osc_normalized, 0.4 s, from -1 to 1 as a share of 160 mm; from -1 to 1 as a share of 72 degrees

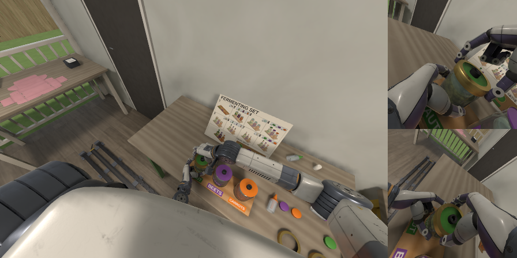R 406 83 131, -1 1 -100, 36 93 1, 81, tips 14 -1 125, 25 95 126, 7 96 125, -10 43 56, -22 42 51. L 401 89 63, 75 -57 -34, -61 -80 0, 78, tips 15 0 125, 23 -93 125, 7 -93 125, -10 -43 56, -22 -42 51. Base. Head 20 52. Camera 121 26 768, 57 21 -79, 35 -94 0

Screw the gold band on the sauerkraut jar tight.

[0.006, 0.000, -0.004, 0.001, 0.007, -0.625, -0.37, 0.008, 0.002, 0.000, 0.000, 0.000, 0.000, 0.000, 0.000, 0.000, -0.003, 0.007, -0.001, 0.000, 0.000, 0.000, 0.000, 0.000, 0.000, 0.000, 0.000, 0.000, -0.31, 0.000, -0.009, -0.006, 0.000, 0.000, 0.000, 0.000, 0.000, 0.001, 0.000, 0.000, 0.000, 0.000, 0.000, 0.000, 0.000, 0.000, 0.000, 0.000, 0.000]
